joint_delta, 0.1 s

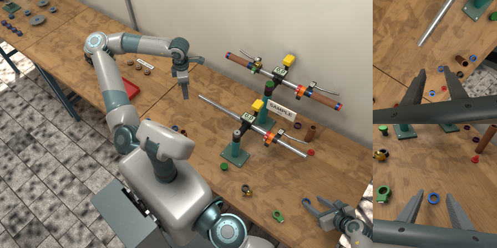R joints 98 86 -121 119 -62 37 -58, 478 -346 64, 27 65 -71, 92 -39 0, 55. L joints 132 66 -115 129 -69 91 22, 429 344 258, 0 0 -100, -61 -79 0, 44. Torso joints 714. Base. Camera -110 -372 1279, 34 47 -82, 73 -68 -9

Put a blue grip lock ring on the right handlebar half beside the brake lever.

R487487493495501479494500 B500500500
